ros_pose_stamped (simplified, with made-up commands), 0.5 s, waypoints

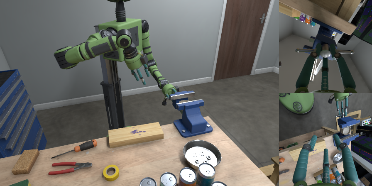R 387 -311 1128, 16 35 -92, 37 85 38, 53. L 501 -119 925, 71 -70 0, 44 45 -78, 30. Camera 817 -1022 1519, -47 73 -49, 86 52 -5
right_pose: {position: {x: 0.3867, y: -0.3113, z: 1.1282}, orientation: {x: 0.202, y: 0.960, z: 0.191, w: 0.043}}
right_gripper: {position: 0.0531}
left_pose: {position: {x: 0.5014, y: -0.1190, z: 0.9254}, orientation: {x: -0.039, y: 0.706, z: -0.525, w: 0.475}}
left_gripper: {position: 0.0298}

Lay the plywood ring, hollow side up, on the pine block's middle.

right_pose: {position: {x: 0.4843, y: -0.2508, z: 1.0825}, orientation: {x: 0.326, y: 0.941, z: 0.084, w: -0.012}}
right_gripper: {position: 0.0295}
left_pose: {position: {x: 0.5001, y: -0.1185, z: 0.9274}, orientation: {x: -0.398, y: 0.584, z: -0.694, w: 0.139}}
left_gripper: {position: 0.0001}
